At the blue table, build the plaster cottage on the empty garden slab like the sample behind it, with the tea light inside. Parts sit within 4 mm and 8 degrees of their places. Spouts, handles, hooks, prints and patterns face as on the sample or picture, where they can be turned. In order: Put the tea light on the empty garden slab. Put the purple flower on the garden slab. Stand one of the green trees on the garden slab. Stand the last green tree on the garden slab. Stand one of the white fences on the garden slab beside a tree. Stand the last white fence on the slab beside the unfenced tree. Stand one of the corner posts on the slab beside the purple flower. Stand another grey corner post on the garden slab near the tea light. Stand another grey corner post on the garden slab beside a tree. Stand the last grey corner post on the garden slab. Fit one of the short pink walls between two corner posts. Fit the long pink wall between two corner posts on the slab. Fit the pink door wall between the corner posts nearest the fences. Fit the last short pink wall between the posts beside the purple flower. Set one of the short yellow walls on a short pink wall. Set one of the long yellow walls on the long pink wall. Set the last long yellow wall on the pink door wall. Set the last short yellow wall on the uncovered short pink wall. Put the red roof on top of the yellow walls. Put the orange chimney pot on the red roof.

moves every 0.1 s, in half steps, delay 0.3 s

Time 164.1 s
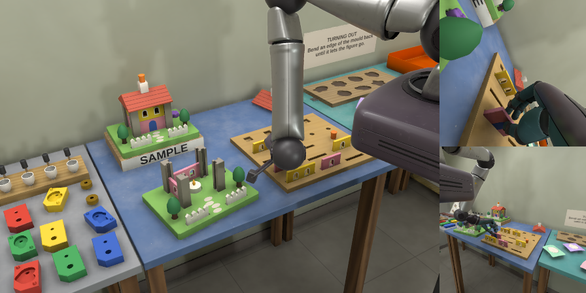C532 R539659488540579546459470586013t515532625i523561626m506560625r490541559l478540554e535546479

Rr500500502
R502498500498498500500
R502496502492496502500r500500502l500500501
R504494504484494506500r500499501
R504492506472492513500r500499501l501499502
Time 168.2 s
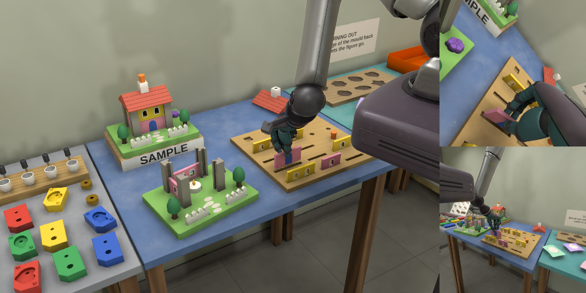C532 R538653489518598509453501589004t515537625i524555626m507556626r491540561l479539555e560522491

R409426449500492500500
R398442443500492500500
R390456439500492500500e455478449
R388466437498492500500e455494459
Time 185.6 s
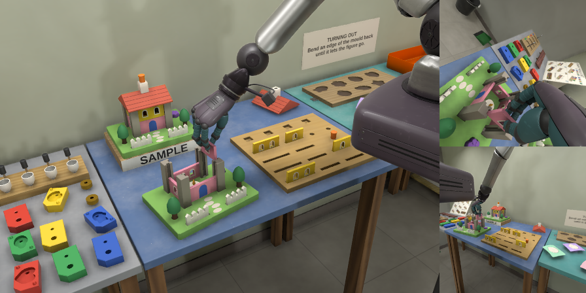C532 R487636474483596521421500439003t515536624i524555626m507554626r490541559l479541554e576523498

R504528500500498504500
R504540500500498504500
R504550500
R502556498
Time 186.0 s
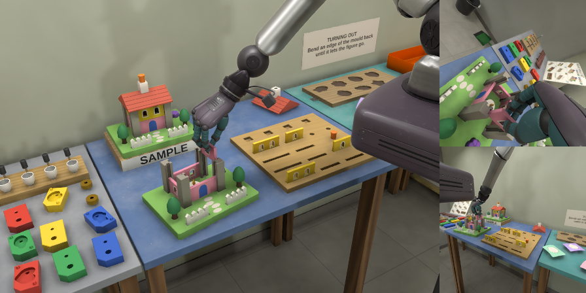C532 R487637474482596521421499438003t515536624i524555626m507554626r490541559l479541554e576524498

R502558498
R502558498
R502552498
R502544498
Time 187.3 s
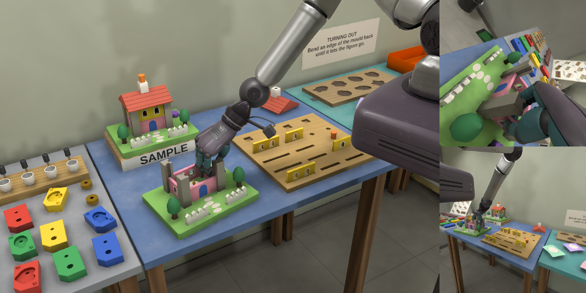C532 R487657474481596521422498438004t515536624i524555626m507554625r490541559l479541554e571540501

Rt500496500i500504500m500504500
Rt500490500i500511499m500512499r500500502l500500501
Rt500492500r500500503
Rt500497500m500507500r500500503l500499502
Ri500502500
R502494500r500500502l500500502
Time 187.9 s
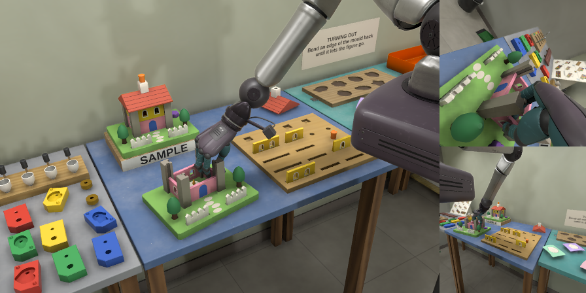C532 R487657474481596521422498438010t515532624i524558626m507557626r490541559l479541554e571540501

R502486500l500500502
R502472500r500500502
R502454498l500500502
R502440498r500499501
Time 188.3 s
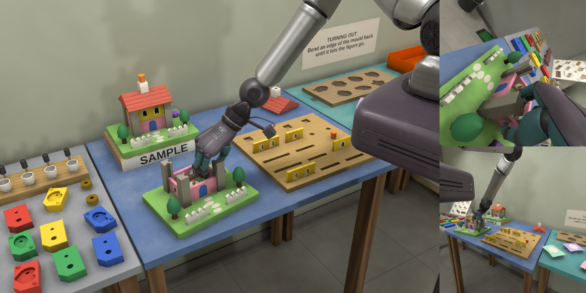C532 R487657474481596521422498438024t515527625i524566625m507567625r490541563l478540556e571540501

R502432498r500499501
R508436506498506500500l501499501
R522444517496518498500
R537458531496530498500
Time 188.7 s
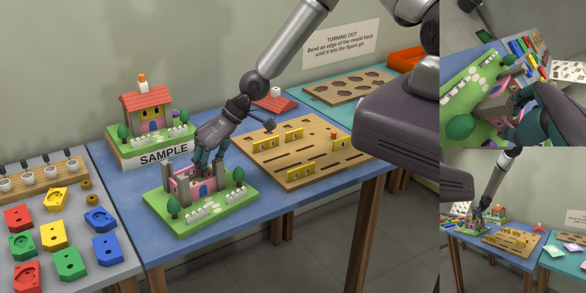C532 R487651474481596521422498438024t515527625i524567625m507567625r490541565l478540558e573535500

R549472541496538496500
R555488546494544496500
R557498548494546496500
R559504550494548496500
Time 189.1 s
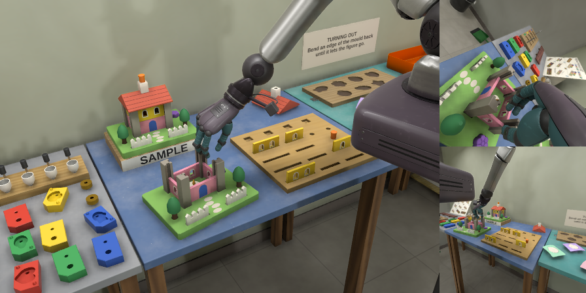C532 R490641476483596521417498444024t515527625i524567625m507567625r490540566l479539559e576524498

R559506550494546496500e502470486
R559508550494546498500e508480492
R559510550492546498500e508484494
R561510550492548498500e506488494
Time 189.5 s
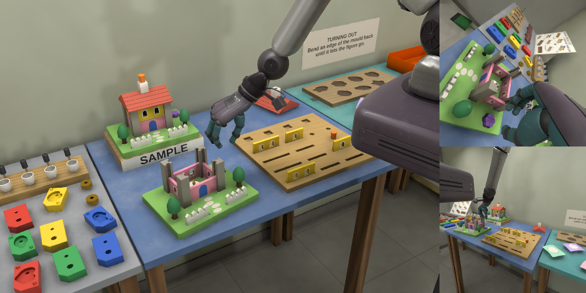C532 R499640484490597521406498467024t515527625i524567625m507567625r490540566l479539559e575515494

R559510550492548498500
R559510550494548500500
R559510550494548500500
R561510550494546500500
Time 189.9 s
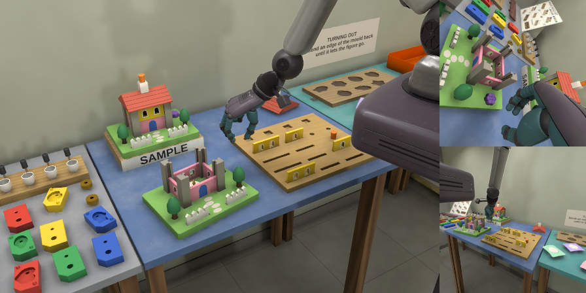C532 R509642492497598518400498493024t515527625i524567625m507567625r490540566l479539559e576512492

R559510550492546500500
R561512550492546502500
R561512550494548502500
R561512550494548502500
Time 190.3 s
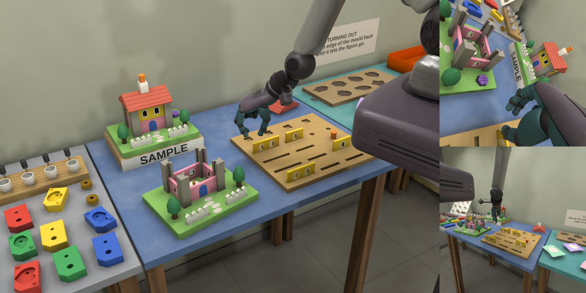C532 R518643499501599515402498518024t515527625i524567625m507567625r490540566l479539559e578511492

R559510550494548502500
R559510550494546504500
R561512550494546504500
R561514550494546504500
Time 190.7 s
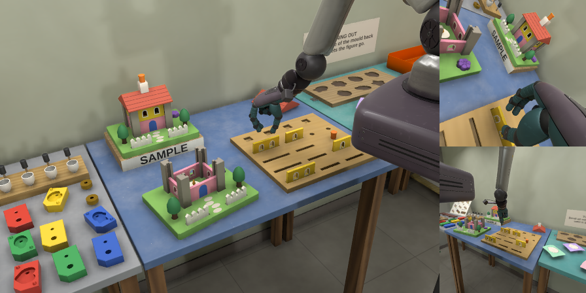C532 R529646509504600509411499546024t515527625i524567625m507567625r490540566l479539559e582511493

R561516550494548504500
R559522548494548504500e522520513
R559528548496546506500e522528517
R553536541498540504500e519536519
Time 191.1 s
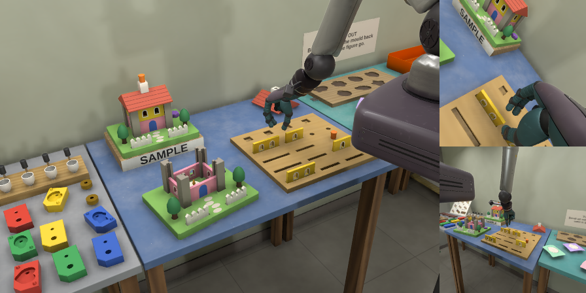C532 R539648517503600504427499568024t515527625i524567625m507567625r490540566l479539559e585512495

R539546531498528504500e511544522
R522546517498518502500e505546520
R510540508
R504526502
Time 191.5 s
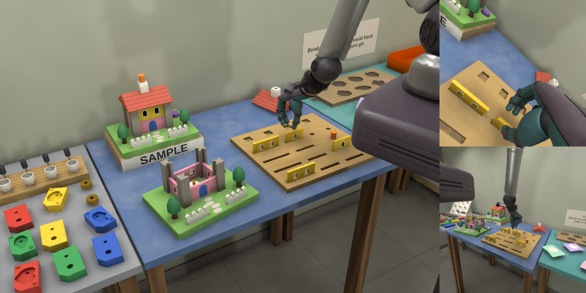C532 R548652525501600501447500585024t515527625i524567625m507567625r490540566l479539559e589516497

R502514498
hold
hold
hold
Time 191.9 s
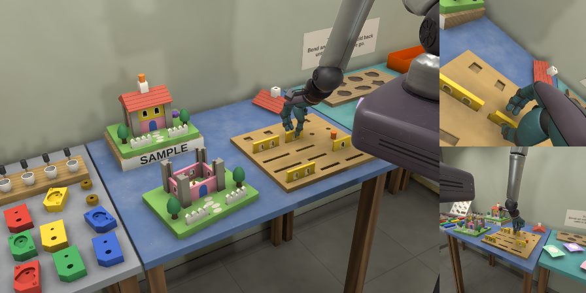C532 R551659528500600500454500589024t515527625i524567625m507567625r490540566l479539559e590523500

Rt500505500i500495500m500495500
hold
Rt500505500i500494500m500494500
Rt500505500i500494500m500494500
Rt500505500i500494500m500494500
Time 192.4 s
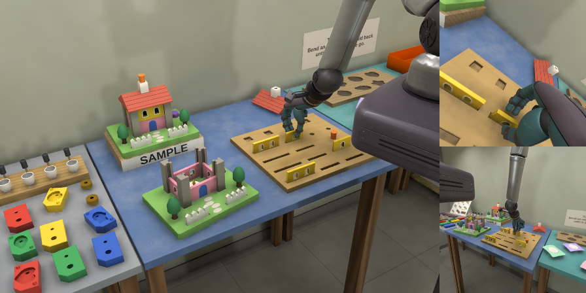C532 R551660528500600500454500589022t515528625i524565626m507566626r490540566l479539559e590524501

Rt500505500i500494500m500494500
Rt500505500i500494500m500494500
Rt500502499i499498499m499498499
Rt500507497i499497498m499498498r500500499l500500499
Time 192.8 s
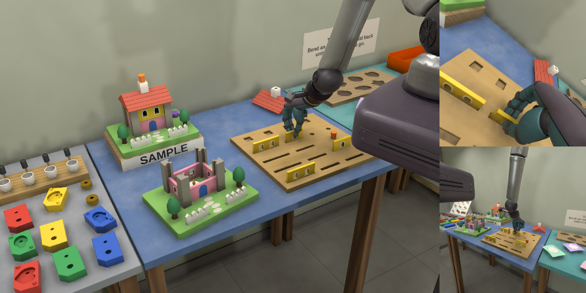C532 R551660528500600500454500589007t515535625i524557626m507557626r490540566l479539559e590524501

Rt500508497r500500497l500500497
Rt501509498i499497499m500496499
R502490498t501507498i499496499r500500497l501500497
R500478498
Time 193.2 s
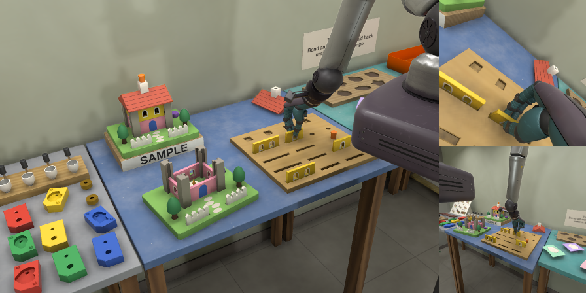C532 R551660528500600500454500589004t515536625i524555626m506555626r490540566l479539559e590524501

R500460498500498500500m500496498r499501497l500501498
R494444494500496500500
R482428483500488500500
R465420469500480500500
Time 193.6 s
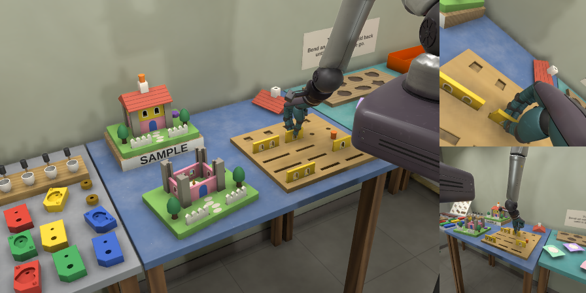C532 R551660528500600500454500589004t515536625i524555626m507555626r491540562l479539556e590523500

R445424452500468500500
R428434440500460500500
R420448434500454500500
R416460432500452500500
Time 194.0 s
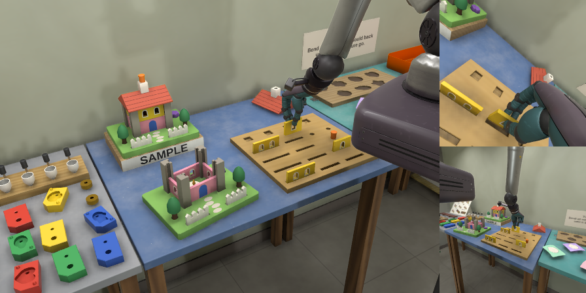C532 R549649526500600500450500586004t515536624i524555626m507555626r490541560l479540554e590513496

R416472430500450500500
R416478430500450500500
R414480428500450500500
R416480430500452502500
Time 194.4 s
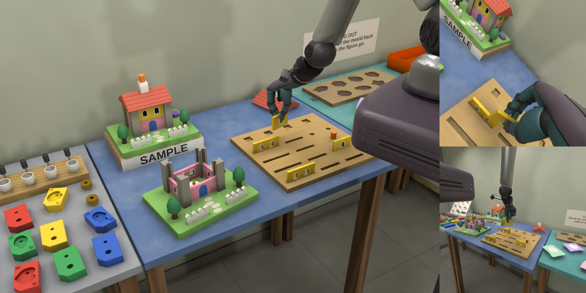C532 R536639516500600500430500572004t515536624i524555626m507555626r490541560l479540554e587505491

R414480430500452502500
R416482430500452502500
R416482430500450500500
R416482428500450500500
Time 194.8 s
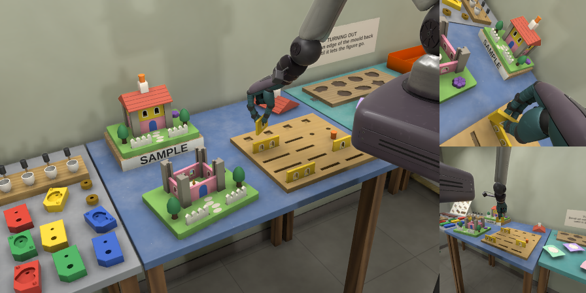C532 R522636504500600500413500549004t515536624i524555626m507555626r490541560l479540554e582503489

R416480430500450500500
R416480430498452500500
R416480430498452500500
R416482430498452502500
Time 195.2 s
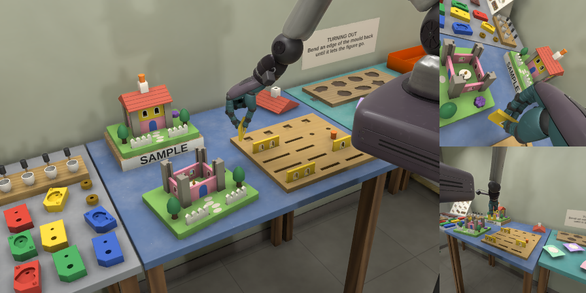C532 R507633493500600501403500523004t515536624i524555626m507555626r490541560l479540554e578504488

R416480430500450502500
R416482430500450502500
R416482430500452500500
R416484430500452500500
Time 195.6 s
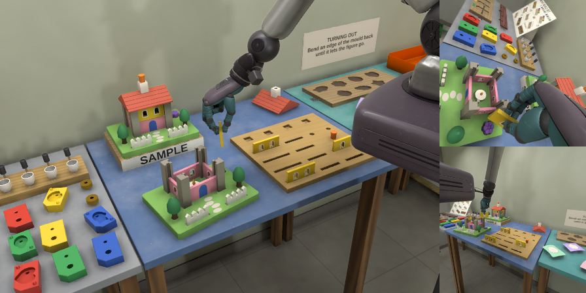C532 R493630482500600500400500495004t515536624i524555626m507555626r490541560l479540554e574508489

R418490432500452500500e446554504
R422496434500454502500
R432508444500460502500
R447520453498468502500
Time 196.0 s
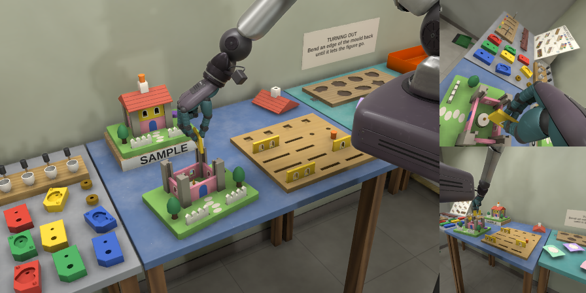C532 R479627470500600500406500467004t515536624i524555626m507555626r490541560l479540554e567515491

R467526471
R486526486500490500500
R498516496
hold
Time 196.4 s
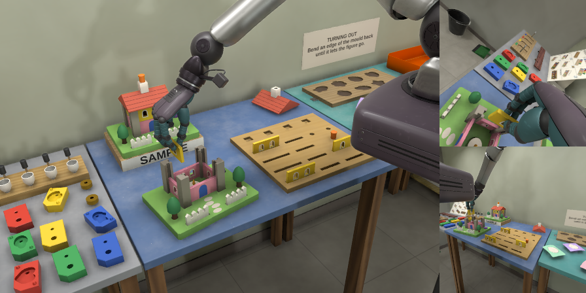C532 R467628461500600500415500447004t515536624i524555626m507555626r490541560l479540554e558525491

hold
hold
R502498500
hold
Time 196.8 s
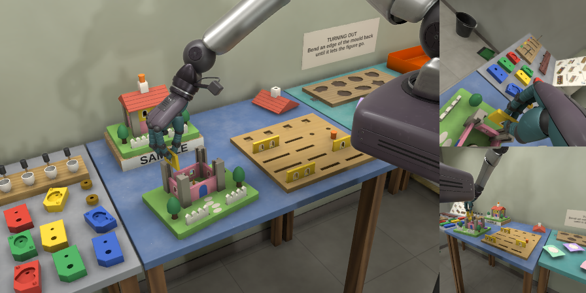C532 R464632459500600500419500442004t515536624i524555626m507555626r490541560l479540554e556529491

R504500500498500504500
R510502498496500508500
R512504498494500508500
R510504498
R506506500
R504506500
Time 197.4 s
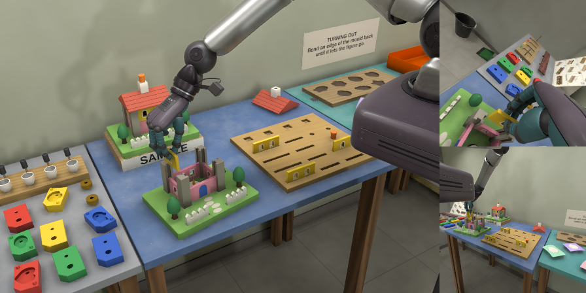C532 R464632459498600499419498442004t515536624i524555626m507555626r490541560l479540554e557530492

R502506500
R502506500i500497499m499496497r500501499l500501499
R502506500
R502506500
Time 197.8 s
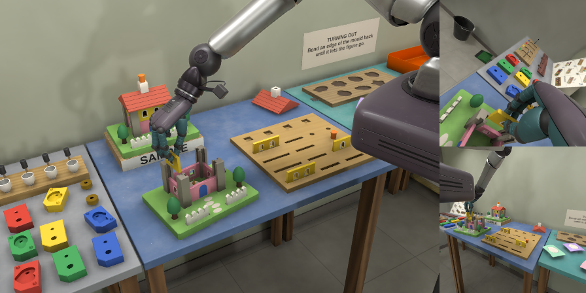C532 R465633458496600497419495442004t515536624i524555626m507555626r490541560l479540554e559532494

R502508500
R504508498
hold
hold
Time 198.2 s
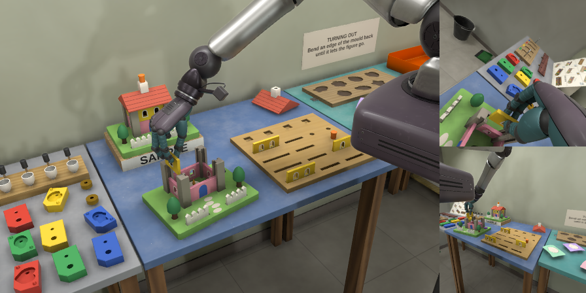C532 R465635458496600497419495442004t515536624i524555626m506555625r490542559l478541553e558533494

R502500500
hold
hold
hold
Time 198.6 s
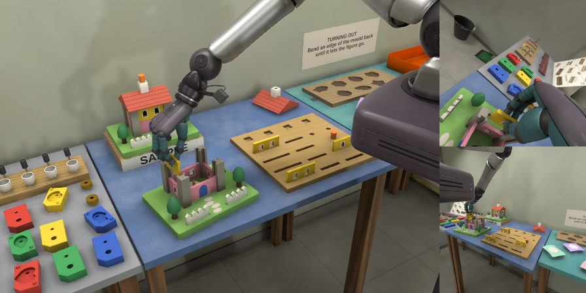C532 R465636458496600497419495442004t515536624i524555626m506555625r490542559l478541553e558534494

hold
hold
R504496500
Ri499496499m500497499
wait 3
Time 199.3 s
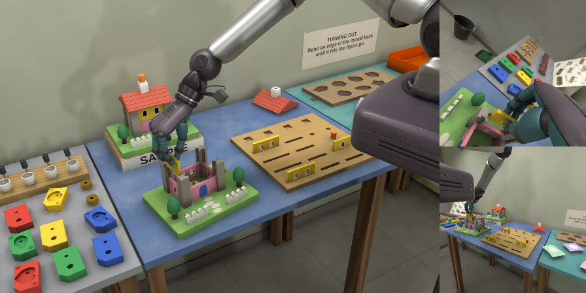C532 R465636458496600497419495442004t515536624i524555626m506555625r490542559l478541553e558534494

R502504500
R502512500498500498500
R502526500498500496500
R500536500498502494500
R502540498
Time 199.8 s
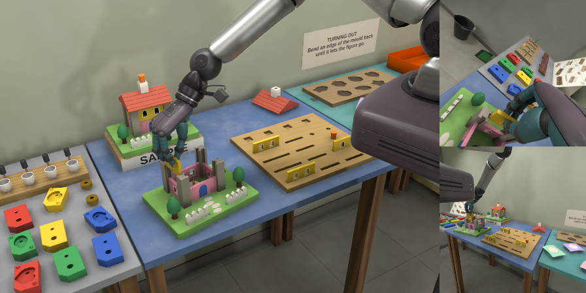C532 R465636458496600497419495442004t515536624i524555626m506555625r490542559l478541553e558534494

R502536500
R504528500
R502520500
R502512500
